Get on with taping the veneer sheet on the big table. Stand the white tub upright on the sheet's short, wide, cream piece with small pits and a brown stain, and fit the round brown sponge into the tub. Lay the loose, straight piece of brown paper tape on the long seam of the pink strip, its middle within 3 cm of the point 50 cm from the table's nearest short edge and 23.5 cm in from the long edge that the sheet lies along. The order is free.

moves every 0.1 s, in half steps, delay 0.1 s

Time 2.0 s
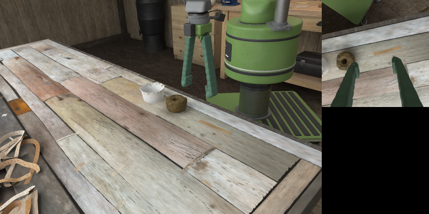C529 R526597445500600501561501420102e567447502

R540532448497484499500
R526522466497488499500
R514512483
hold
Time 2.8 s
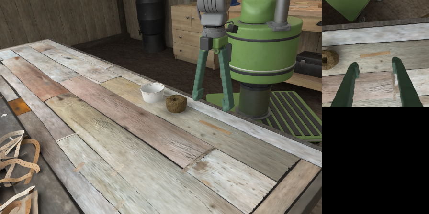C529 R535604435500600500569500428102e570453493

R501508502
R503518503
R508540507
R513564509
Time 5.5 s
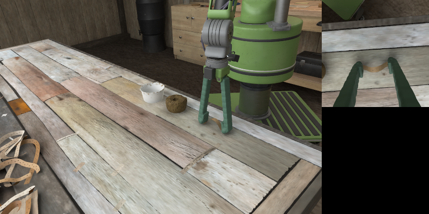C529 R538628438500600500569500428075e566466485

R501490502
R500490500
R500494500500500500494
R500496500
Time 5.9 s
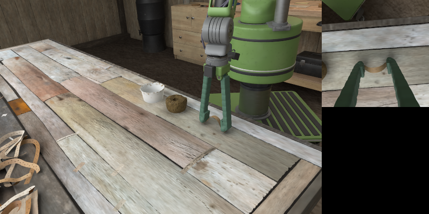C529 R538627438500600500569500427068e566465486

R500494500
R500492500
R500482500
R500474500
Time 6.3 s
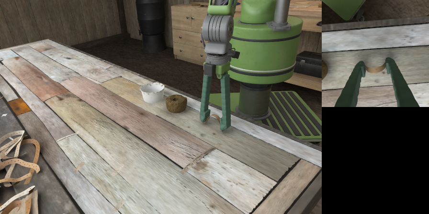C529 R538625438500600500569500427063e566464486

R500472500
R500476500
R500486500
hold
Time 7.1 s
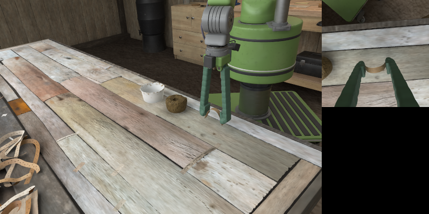C529 R537619438500600500569500428063e567460489

R424500522500504500500
R408500530500506500500
R400502531500506500500
R401504528500504500500
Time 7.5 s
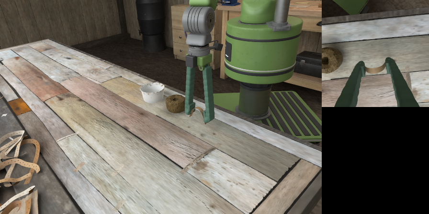C529 R522619443500600500567500426063e559462492

R408508525501504502500
R436522519
R467536511501502502500
R488536503
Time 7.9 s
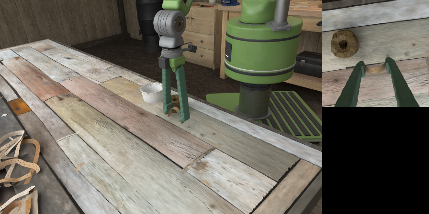C529 R503621448501600500565499424063e548469496

R496526502
R500514500
hold
R502500499
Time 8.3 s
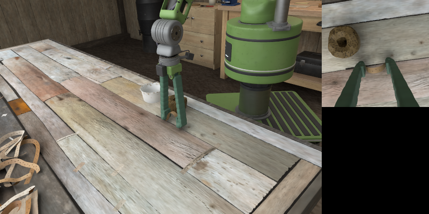C529 R501627448500600500564500423063e546473495

hold
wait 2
R500500500500500500540
R500500500500500500540
R500500500500500500540
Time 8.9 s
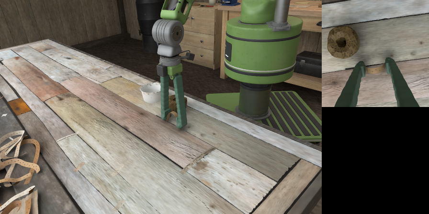C529 R501627448500600500564500423063e546473495

R500500500500500500540
R500500500500500500540
R500500500500500500540
R500500500500500500538
hold
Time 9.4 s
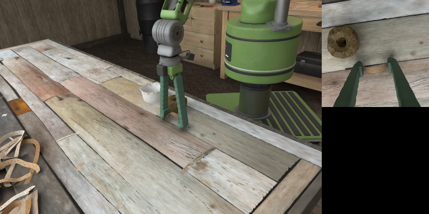C529 R501627448500600500564500423080e546473495

hold
hold
hold
hold
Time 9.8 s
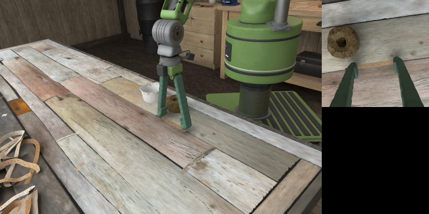C529 R501627448500600500564500423110e546473495

R500494500
R500484500
R500466500
R500444500
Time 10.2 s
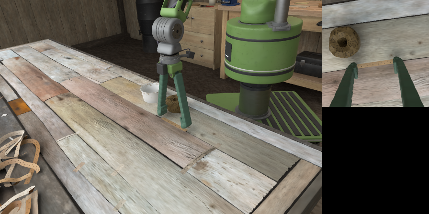C529 R501625448500600500564500423110e547472495

R500426509
R504420527
R507432552
R509458577
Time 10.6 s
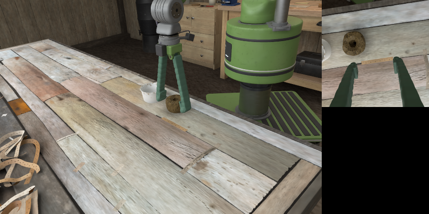C529 R502609452499600500564500423110e551461500

R512480587
R509490582
R508494565
R507498543
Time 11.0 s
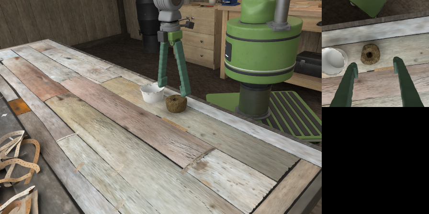C529 R504604470500600499564500423110e553450511

R503498521
R502500508
hold
hold
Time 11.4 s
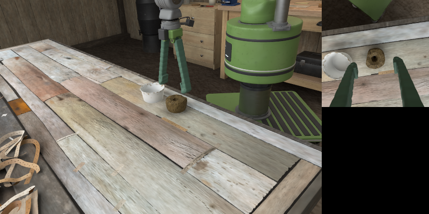C529 R504604475500600500564500423110e553448514

hold
R500508500
R503518501
R506532504
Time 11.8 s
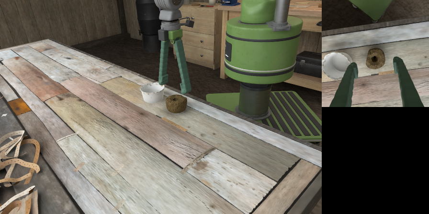C529 R504605475500600500564500423110e553448514

R507544506
R503550503
R503548501
R503536501
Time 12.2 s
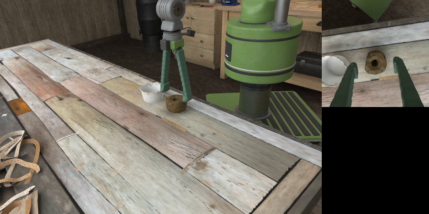C529 R505615475500600500564500423110e549453511

R501522502
R500510500
hold
hold
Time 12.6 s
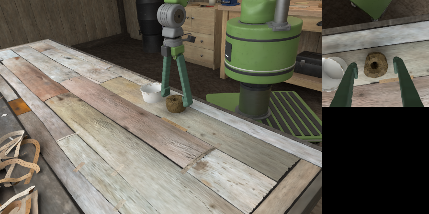C529 R506619475500600500564500423110e547456509

R500498500500500500460
R500500500500500500460
R500500500500500500460
hold
R500500500500500500460
R500500500500500500460
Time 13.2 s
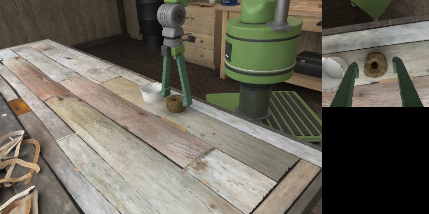C529 R506619475500600500564500423102e547456509

R500500500500500500460
R500500500500500500460
R500500500500500500466
hold
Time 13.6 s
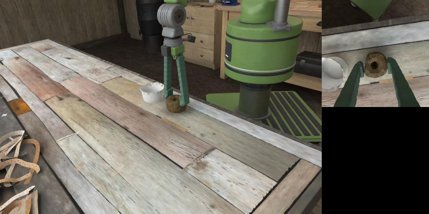C529 R506619475500600500564500423068e547456509

hold
hold
hold
hold
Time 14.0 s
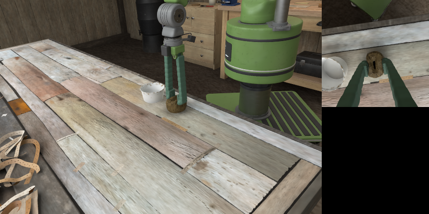C529 R506619475500600500564500423044e547456509

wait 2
R500492500
R500478500
R500454500
R497432503
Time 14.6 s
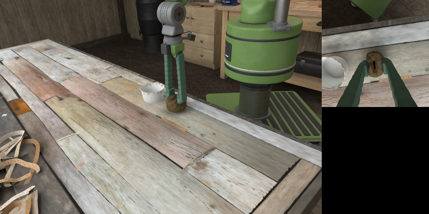C529 R506617475500600500564500423043e548455510

R487420515
R474422530
R454448548
R439476564
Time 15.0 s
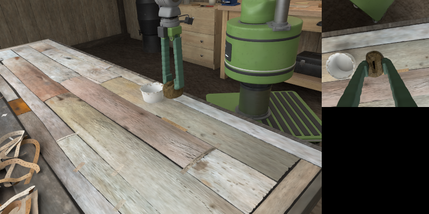C529 R503601479500600500564500423043e554445517

R432496571
R433500573
R441500567
R446502556
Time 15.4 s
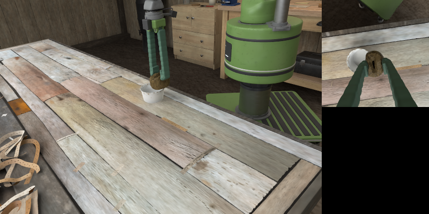C529 R489598493501600500564499423043e547446526

R463502539
R478500524
R490498511
hold
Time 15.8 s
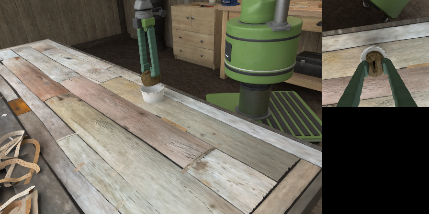C529 R480598502501600500564499423043e543448531

hold
hold
R500500500
R500502500
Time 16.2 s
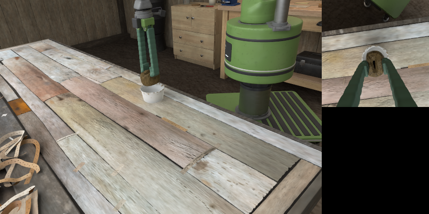C529 R480598503500600500564500423043e543448531

R503508503
R506518504
R506532504
R504544505
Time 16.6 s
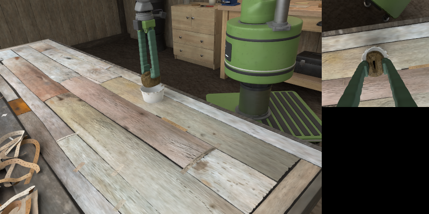C529 R480601503500600500564500423043e542448531

R503548503
R500546500
R500536500
R500524500498500501540
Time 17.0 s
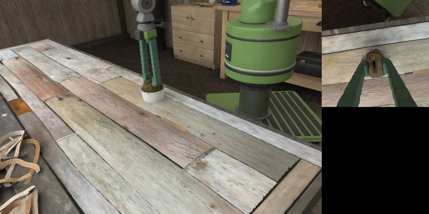C529 R481611504500600500564500423043e538454529

R500512500498500501540
R500504500500500500540
R500500500500500500540
R500498500500500500540
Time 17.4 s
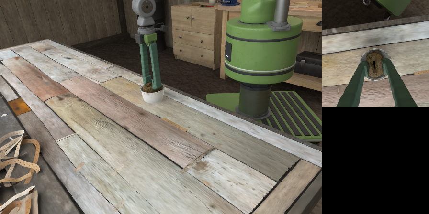C529 R481613504500600500564500423046e536456528

R500498500501500502540
R499500498500500500540
R500500500500500500540
R500500500500500500540
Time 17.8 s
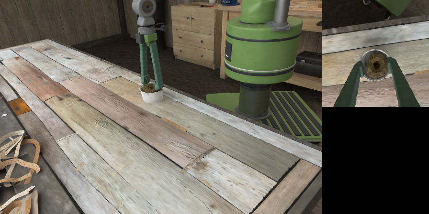C529 R481613504500600500564500423077e536455528

R502500499500500500540
R500500500500500500540
R498500501500500500536
hold
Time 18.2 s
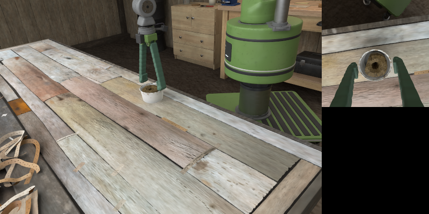C529 R481613504500600500564500423113e537455528

hold
hold
hold
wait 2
R500508500498500501500
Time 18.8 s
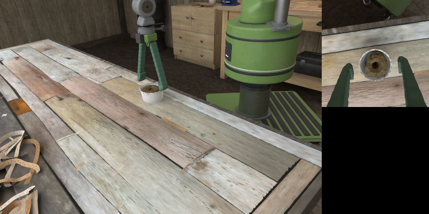C529 R481613504500600500564500423136e536455528

R500516500497500503500
R497528499496500506500
R495536498494500507500
R496532500496500506500
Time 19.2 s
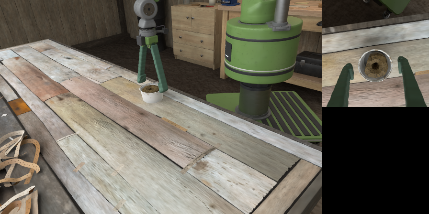C529 R480617504498600498564500423136e536457528

R497520499497500503500
R500508500
hold
R500500500
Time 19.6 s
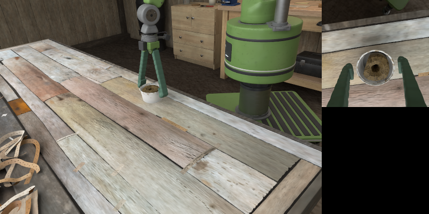C529 R480622504495600496564500423136e534459528

R500500500500500500467
hold
R500500500
hold
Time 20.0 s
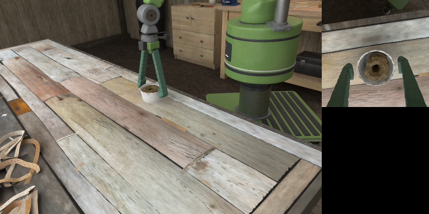C529 R480622504495600496564500423136e534459528

hold
hold
hold
hold
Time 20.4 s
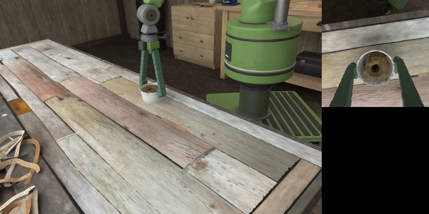C529 R480621504495600496564500423112e534459528

hold
hold
hold
hold
R500488500
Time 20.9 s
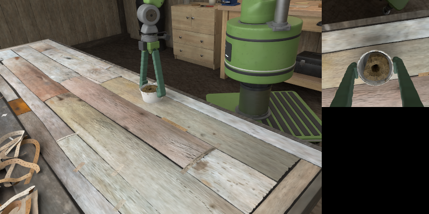C529 R480621504495600496564500423107e534459528

R501472497
R508450485
R515440466
R528456436500500500500
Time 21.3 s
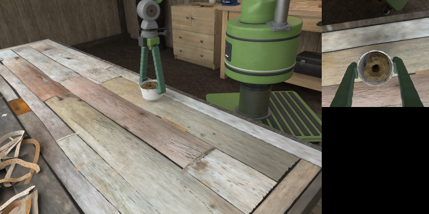C529 R481616502495600495564500423107e537455529

R537480414
R543496403
R544500400
R544500400
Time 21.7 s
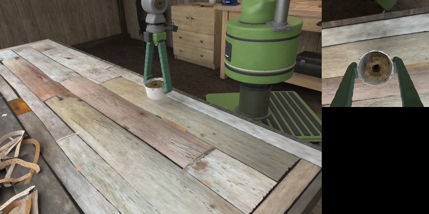C529 R488610485494600497564501423107e544452520

R542500401
R543500403
R543500403
R543500403
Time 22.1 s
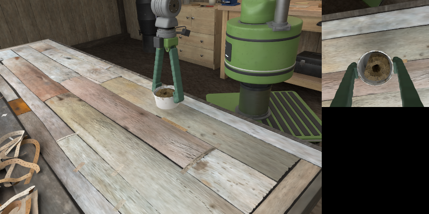C529 R498610464494600497564501423107e550454508

R545500402
R545500402
R543500403
R543500403
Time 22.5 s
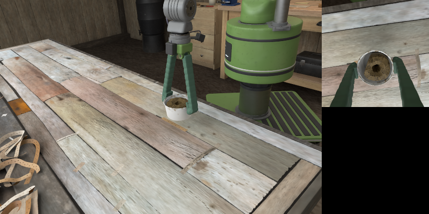C529 R508610442494600497564501423107e557459497

R542500401
R544500400
R545498402
R543500403
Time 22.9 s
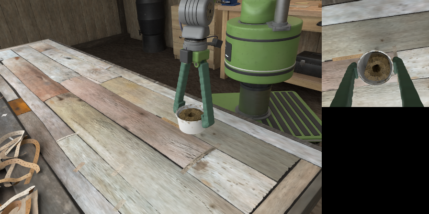C529 R518610421495600497564501423107e563466486

R543500403
R543500403
R542500401
R542500401
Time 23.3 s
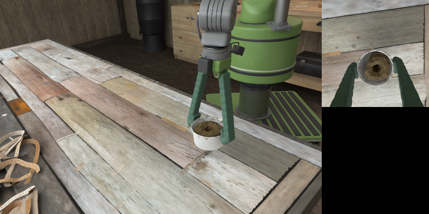C529 R528610399495600497564501423107e569477476

R542504405
R532524426
R519544451
R508550474
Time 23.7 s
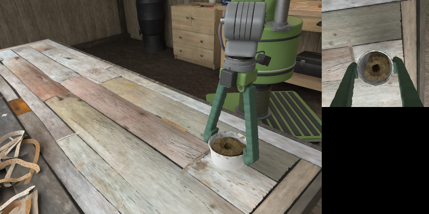C529 R537612380495600497564501423107e574495467

R502544490
R499532498
R498520501
R498508501
